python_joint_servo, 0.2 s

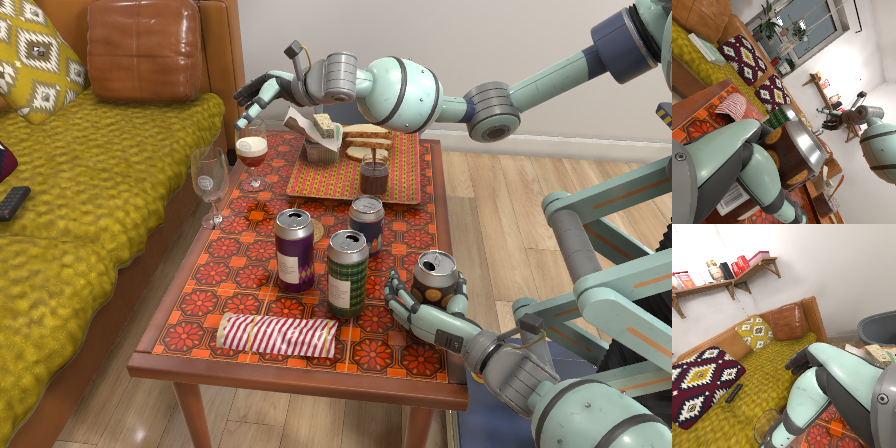R joints 46 12 -30 78 -19 -73 120, 778 -219 247, 81 21 -55, 26 -97 1, 96, tips 15 -12 123, 20 106 124, 4 106 125, -12 107 121. L joints 20 44 -73 103 76 27 51, 426 21 86, 14 -99 0, -99 -14 0, 87, tips 15 4 124, 21 -98 125, 4 -98 125, -12 -99 122. Torso joints 149. Camera 508 632 641, 8 -80 -60, -99 -11 1
right.servo_j([0.809, 0.215, -0.519, 1.368, -0.337, -1.273, 2.094])
right.gripper.move(0.096)
right.move_thumb(0.015, -0.012, 0.123)
right.move_index(0.020, 0.106, 0.124)
right.move_middle(0.004, 0.106, 0.125)
right.move_ring(-0.012, 0.107, 0.121)
left.servo_j([0.357, 0.765, -1.281, 1.806, 1.326, 0.473, 0.883])
left.gripper.move(0.087)
left.move_thumb(0.015, 0.004, 0.124)
left.move_index(0.021, -0.098, 0.125)
left.move_middle(0.004, -0.098, 0.125)
left.move_ring(-0.012, -0.099, 0.122)
torso.move(0.149)

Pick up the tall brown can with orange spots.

right.servo_j([0.816, 0.213, -0.518, 1.371, -0.333, -1.282, 2.088])
right.move_index(0.021, 0.106, 0.124)
right.move_ring(-0.013, 0.106, 0.121)
left.servo_j([0.338, 0.788, -1.228, 1.886, 1.420, 0.424, 0.784])
torso.move(0.126)
